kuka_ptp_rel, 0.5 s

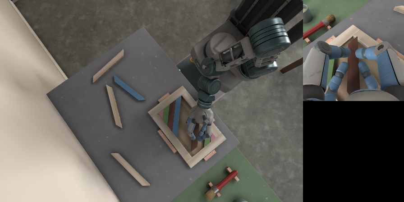R joints -97 122 16 140 -49 0 77, 435 255 917, 57 56 -60, 18 -80 -57, 30, tips 0 -22 154, 19 0 153, 0 27 157, -29 0 157. Torso joints 544. Base. Camera 609 138 1878, -11 -14 -98, -79 61 0

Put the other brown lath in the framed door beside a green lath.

PTP_REL {A1 -2.90, A2 1.59, A3 5.26, A4 -1.14, A5 0.25, A6 -3.44, A7 -1.86}
GRIP(33.2)
SET_thumb({thumb_x 0.0, thumb_y -9.6, thumb_z 2.1})
SET_index({index_x 10.3, index_y 0.0, index_z 3.2})
SET_middle({middle_x 0.0, middle_y 12.2, middle_z 3.4})
SET_ring({ring_x -11.4, ring_y 0.0, ring_z 2.7})
SET_torso({t1 0.8})
